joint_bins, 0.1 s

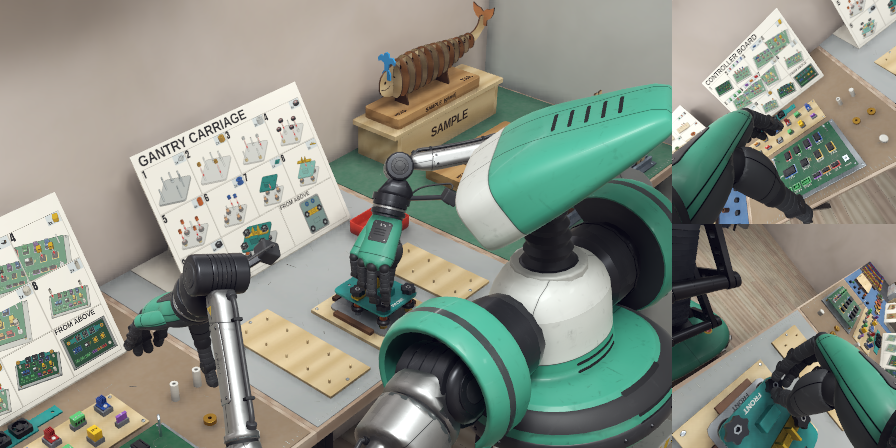R joints 103 52 -102 103 126 -66 -70, 432 -114 924, 1 -1 -100, -34 94 -1, 5, tips 15 37 125, 24 56 125, 6 57 126, -10 40 66, -22 39 60. L joints -12 73 61 131 85 -98 25, 363 380 1116, 0 0 -100, -100 0 0, 96, tips 15 12 123, 21 -106 124, 4 -106 125, -13 -107 122, -28 -104 102. Torso joints 236. Base. Camera -591 1088 2065, 58 -61 -53, -73 -68 -1

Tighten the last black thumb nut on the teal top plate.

127 113 128 113 132 104 94 12 128 128 128 128 128 128 128 128 128 128 128 128 128 128 128 128 128 128 128 128 128 128 255 128 128 128 128 128 128 128 128 128 128 128 128 128 128 128 128 128 128 128
